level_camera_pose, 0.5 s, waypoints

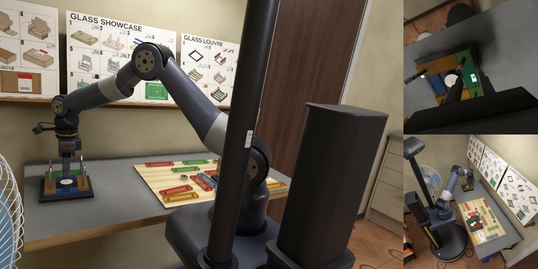R -406 415 859, -1 100 1, -46 -1 89, 39. Base. Camera 463, 3 26 97, 99 -14 0
R399604465499600501454499589039 B500500500

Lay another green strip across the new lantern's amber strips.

R409598470499600500454499589044
